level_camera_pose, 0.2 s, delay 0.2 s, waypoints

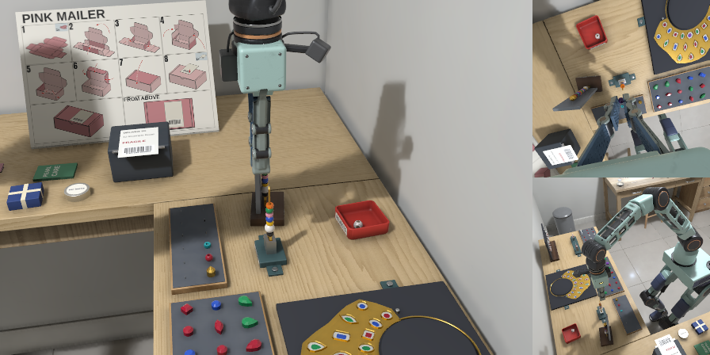R -18 412 727, -1 100 0, 16 0 -99, 11. Base. Camera 594, -1 52 85, 100 2 0
R496603432499600500516500401011 B500500500

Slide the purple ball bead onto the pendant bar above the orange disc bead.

R499610430500600500516500401006
